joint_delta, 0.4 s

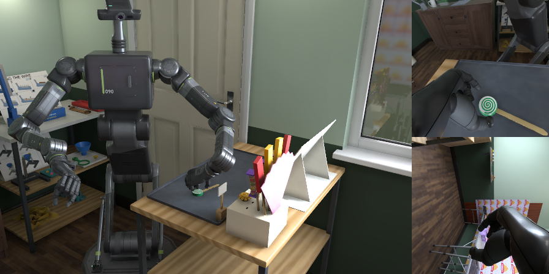R joints 38 31 -51 92 22 -36 -25, 601 -119 133, 72 -19 -67, 38 91 15, 22, tips 15 21 125, 15 73 126, 6 43 74, -10 40 66, -21 39 60. L joints 34 47 -39 68 94 -104 -78, 335 342 49, -46 6 -88, 12 99 1, 39, tips 15 -9 125, 15 -84 125, 6 -44 74, -9 -40 66, -22 -39 59. Torso joints 381. Base. Camera 1742 286 789, -94 6 -35, 6 100 2

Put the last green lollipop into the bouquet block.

R500500500499500501500499t500499500i500500500m500500500l500500500 L483492484475493529468500t500500500i500500500m500500500r500500500l500500499 B500500500
